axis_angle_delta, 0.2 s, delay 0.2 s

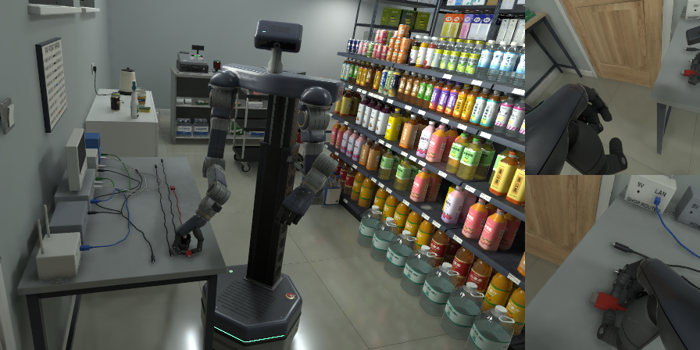R 578 6 -5, 26 26 -93, 71 -70 0, 7, tips 19 31 106, 20 61 107, 7 43 71, -10 40 63, -21 40 57. L 438 270 155, 0 -34 -94, -100 0 0, 14, tips 17 -27 107, 17 -68 108, 6 -44 74, -10 -40 66, -22 -39 59. Base. Camera 1469 668 752, -84 -39 -37, -46 88 10

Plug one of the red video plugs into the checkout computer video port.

right position: -0.1 -0.1 1.9; rotation: -0.39 0.92 -0.09 0.6; gripper: 0.0; thumb: 0.0 1.9 -0.9; index: 0.2 -1.9 -1.1; middle: 0.0 0.0 -0.5; ring: 0.0 0.0 -0.5; little: 0.0 0.1 -0.3
left position: 0.2 0.0 -0.1; rotation: 0.46 0.89 -0.02 0.1; gripper: 1.4; thumb: 0.0 0.1 0.0; index: 0.0 0.0 0.0; middle: 0.0 0.0 0.1; ring: 0.0 0.0 0.0; little: 0.0 0.0 0.0
base: 0.0 0.0 0.0
